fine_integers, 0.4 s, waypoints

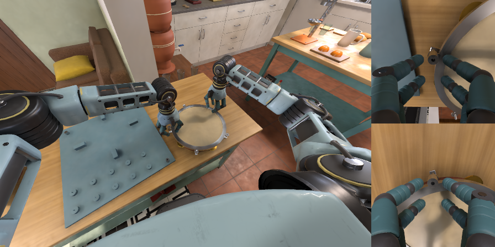R 509 -300 69, 0 0 -100, -97 -26 0, 26, tips 18 -21 131, 19 21 131, -19 21 131, -19 -20 131. L 439 -51 69, -1 0 -100, 18 -98 0, 26, tips 19 21 131, 19 -21 131, -19 -20 131, -19 20 131. Base. Head -18 54. Camera 123 -24 551, 55 -17 -82, -30 -95 0
50892,-29962,6873,-24931,19105,61,2617,1849,-2131,13119,1857,2106,13141,-1857,2112,13090,-1857,-2044,13070,43935,-5078,6867,-31255,-2888,84,2623,1879,2127,13054,1857,-2115,13103,-1857,-2036,13094,-1857,2040,13088,0,0,0,-3067,9509

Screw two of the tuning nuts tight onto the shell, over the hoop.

49567,-31191,6883,-31071,4754,76,2574,1850,-2124,13122,1857,2096,13146,-1857,2093,13090,-1857,-2039,13060,45063,-6458,6853,-25923,-17782,-1,2588,1883,2133,13051,1857,-2142,13040,-1857,-1985,13051,-1857,2001,13046,-3,19,3,-3065,9507
